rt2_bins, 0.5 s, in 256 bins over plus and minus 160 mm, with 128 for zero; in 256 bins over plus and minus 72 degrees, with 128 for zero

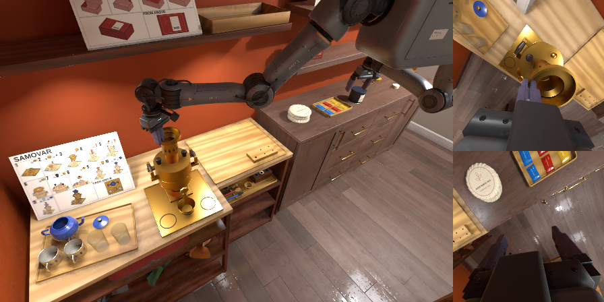R 367 -270 1149, 16 -1 -99, -7 -100 0, 94. L 174 804 1149, 1 -1 -100, 68 -73 1, 5. Base. Camera -565 763 1732, 71 -22 -67, -28 -96 3

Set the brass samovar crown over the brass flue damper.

0 128 128 128 128 128 128 0 128 128 118 128 128 128 255 128 128 128
